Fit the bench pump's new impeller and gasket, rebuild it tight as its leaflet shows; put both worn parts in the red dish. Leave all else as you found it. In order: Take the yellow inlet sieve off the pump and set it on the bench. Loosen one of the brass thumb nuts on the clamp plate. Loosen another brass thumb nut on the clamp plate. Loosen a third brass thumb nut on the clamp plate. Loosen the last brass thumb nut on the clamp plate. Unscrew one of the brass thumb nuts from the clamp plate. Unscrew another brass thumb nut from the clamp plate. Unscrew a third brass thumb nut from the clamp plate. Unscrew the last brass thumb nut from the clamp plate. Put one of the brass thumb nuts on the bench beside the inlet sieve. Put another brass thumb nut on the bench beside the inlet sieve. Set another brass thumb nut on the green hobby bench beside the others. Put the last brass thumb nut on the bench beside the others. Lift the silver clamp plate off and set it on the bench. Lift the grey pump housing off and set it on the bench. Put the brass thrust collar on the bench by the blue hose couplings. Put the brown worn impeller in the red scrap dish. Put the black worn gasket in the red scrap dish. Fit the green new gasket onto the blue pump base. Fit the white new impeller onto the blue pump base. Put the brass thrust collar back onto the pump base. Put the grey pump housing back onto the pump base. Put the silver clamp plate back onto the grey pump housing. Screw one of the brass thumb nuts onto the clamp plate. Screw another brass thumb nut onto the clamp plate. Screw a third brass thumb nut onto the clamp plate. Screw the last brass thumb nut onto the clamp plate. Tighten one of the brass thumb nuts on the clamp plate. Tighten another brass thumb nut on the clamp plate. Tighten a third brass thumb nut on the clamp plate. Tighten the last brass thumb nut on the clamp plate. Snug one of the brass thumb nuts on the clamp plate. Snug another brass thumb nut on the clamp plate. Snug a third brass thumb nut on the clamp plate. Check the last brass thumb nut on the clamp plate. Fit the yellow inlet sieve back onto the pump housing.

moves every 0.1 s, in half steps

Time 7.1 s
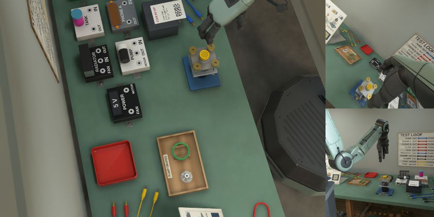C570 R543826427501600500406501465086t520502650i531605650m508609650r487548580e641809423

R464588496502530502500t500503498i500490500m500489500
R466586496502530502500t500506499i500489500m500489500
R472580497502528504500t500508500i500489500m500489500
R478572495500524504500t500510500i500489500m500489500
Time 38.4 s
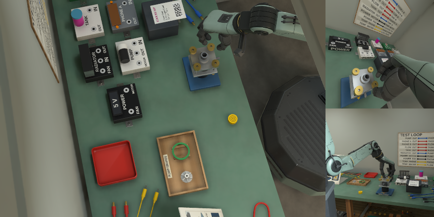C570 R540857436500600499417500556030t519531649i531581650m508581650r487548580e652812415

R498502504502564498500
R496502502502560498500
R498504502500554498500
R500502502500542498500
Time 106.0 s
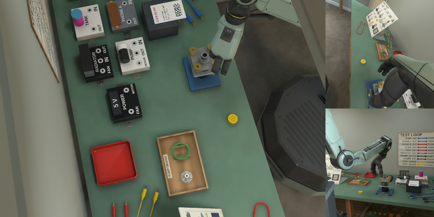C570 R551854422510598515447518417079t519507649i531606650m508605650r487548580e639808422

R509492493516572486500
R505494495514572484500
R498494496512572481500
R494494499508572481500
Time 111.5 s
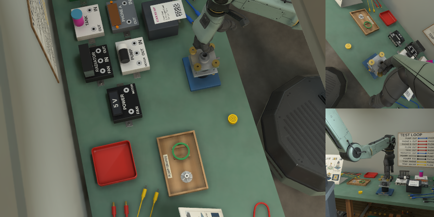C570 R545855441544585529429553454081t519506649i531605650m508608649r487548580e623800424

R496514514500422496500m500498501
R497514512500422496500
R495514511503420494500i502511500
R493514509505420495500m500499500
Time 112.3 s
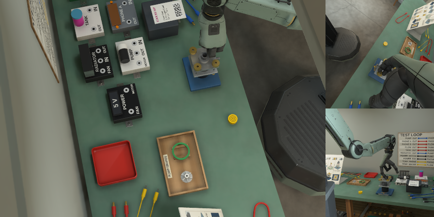C570 R538854445488585551517553417081t519506649i531607650m508606650r487548580e618798424

R488516501506422499500m500501500
R486516498504422500500i501508499
R486516496504422500500
R489516495504422500500
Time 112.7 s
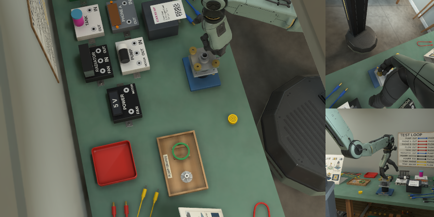C570 R534854443461585536561553441081t519506649i531607650m508606650r487548580e618797423

R489516493504422500500i501507500
R491508495504446502500
R494498499504478502500i502507500
R498496502i502505500
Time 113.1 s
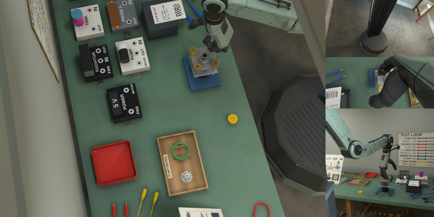C570 R532854441452585522576553464083t519506649i531611650m508606650r487548580e618798422

R500498502
Ri501500500
Ri499495500
Ri498493500
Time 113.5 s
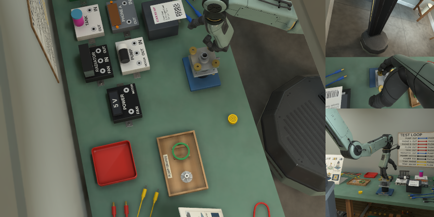C570 R532854441451584523576554464083t519506649i532610650m508606650r487548580e618798422

R502500502500524500500
R507502509500556500500
R511502511502574500500i500499500
R513502510500578500500
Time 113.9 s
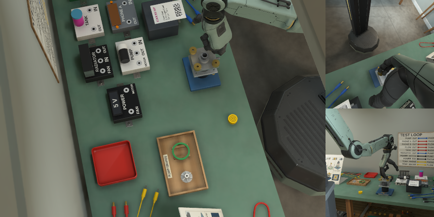C570 R534854443462584539558554440081t519506649i530606650m508606650r487548580e618798422

R515500506500578500500
R515500506500580500500
R516500502500578500500
R516500498500578500500
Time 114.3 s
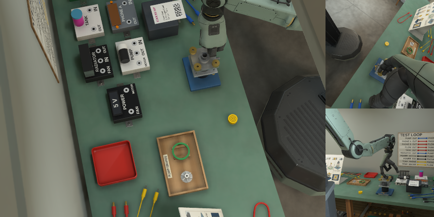C570 R539854445496584554507554416081t519506649i531606650m508606650r487548580e618798424

R516502498500578500500
R515500496500578500500
R513500493500578502500
R513500491500578500500
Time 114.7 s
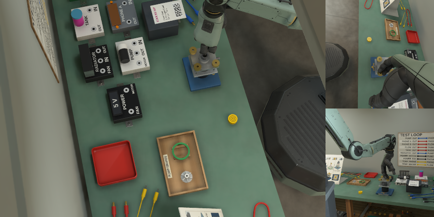C570 R544854444528584547457554428081t519506649i531606650m508606650r487548580e620799424

R513500489500578500500
R510500487500578500500
R508500485500578500500
R506500485500578500500
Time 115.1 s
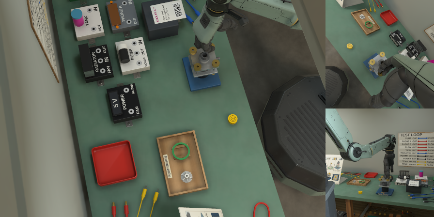C570 R547854440550584522424554465081t519506649i531606650m508606650r487548580e622800424

R504500484500578500500
R502502484502578500500
R498500486502576500500
R496500485500576500500
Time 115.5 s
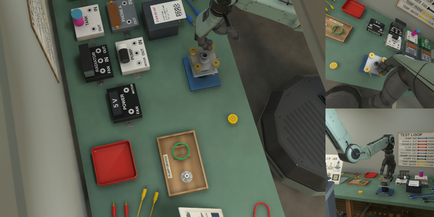C570 R547854435554584491417555515081t519506649i531606650m508606650r487548580e625802424

R494500485500576500500
R491500487500576500500
R491500487500576500500
R491500489500574500500
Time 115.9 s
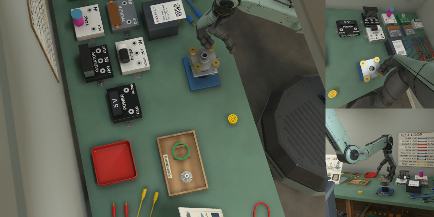C570 R544854431539584462440555558081t519506649i531606650m508606650r487548580e627803423

R489500493500574500500
R487500494500574500500
R485500494500574500500
R484500498500572500500
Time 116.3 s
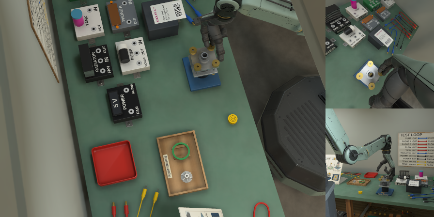C570 R541854429516584448475555580081t519506649i531606650m508606650r487548580e627803422

R486500500500572498500
R486500500500572498500
R486500502500574500500
R487500507500574500500
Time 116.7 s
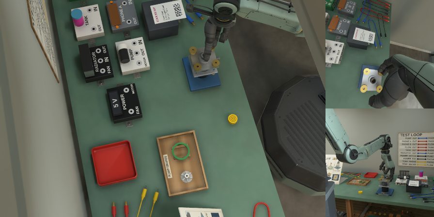C570 R536854430482584448528555579081t519506649i531606650m508606650r487548580e626803421

R487500509500572500500
R489500509500574500500
R491500511500576500500
R490500513500576498500
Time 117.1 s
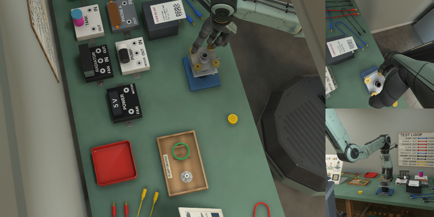C570 R532854433456584467567555550081t519506649i531606650m508606650r487548580e624802421

R494500513500574498500
R496498514500574500500
R498502514500570500500
R499510510500544500500
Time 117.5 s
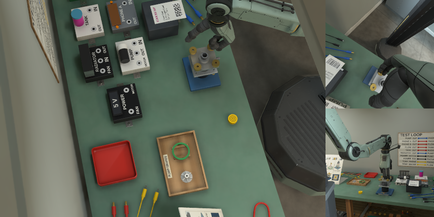C570 R531855437446584494583555509080t519506649i531605650m508606650r487548580e621800421

R500514502500510500500
R501514494500468500500
R499512488500436500500
R500512484500424502500i501504500
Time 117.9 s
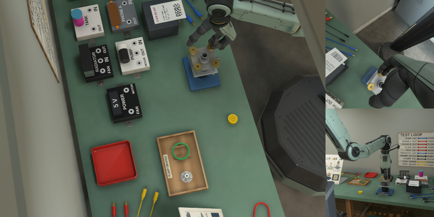C570 R532855435451584479578554532078t519506649i530602650m508605650r487548580e621800421

R502510484498422502500i501505500
R504510484498420502500i501506500
R508512485500420502500i501506500m500502500
R510512487498422502500i501507500
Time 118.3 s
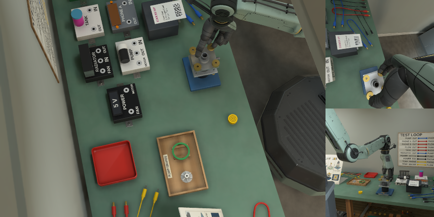C570 R534855431471585455547553571078t519507649i530603650m508605650r487548580e624801420

R511512489498424502500i502507500
R511512489498424502500i502508500m500502500
R513512491498424502500
R515512496496424502500i502509500m500502500
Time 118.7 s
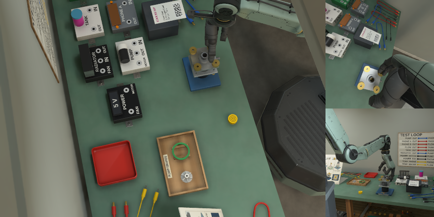C570 R538855429499585447501553585079t519507649i530603650m508605650r487548580e626803421

R515512496496424500500
R514512498496424500500i503510500m500502500
R514512502496424500500
R514512502496422500500i503511500
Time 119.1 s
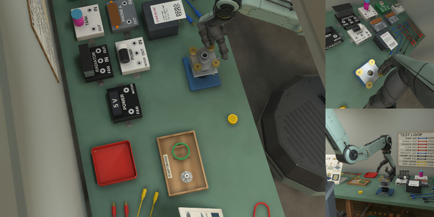C570 R542855430529585455456553572079t519507649i530603650m508606650r487548580e627803422

R514512504496422500500
R513512506496422498500i504512499
R513514508498422498500m501500500
R511514509498420498500i504512499m500499500
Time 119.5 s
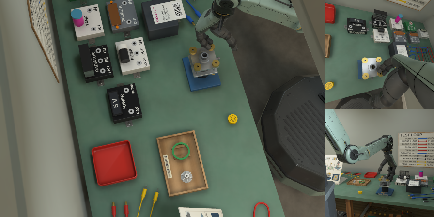C570 R546855433548585479423553536079t519507649i530603650m508607650r487548580e626803423

R509512511496420498500i504513499
R509512511496420496500
R507514511498420496500i504514498
R503514512498420496500
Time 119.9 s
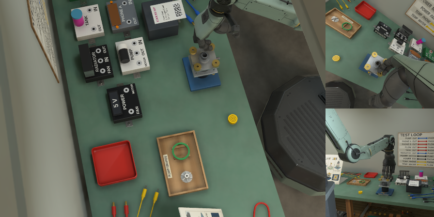C570 R546855438552585509416553486080t519507649i531604650m508606650r487548580e624802424

R503514512498418496500
R501514512500418496500
R499514512501418494500i503513499
R497514512501418494500
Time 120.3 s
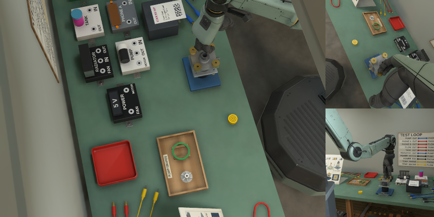C570 R544855442537585538439553441080t519507649i531606650m508606650r487548580e622800425

R495514509500418496500
R493514509502418496500
R493514509503418494500i502513499
R491516505503418494500
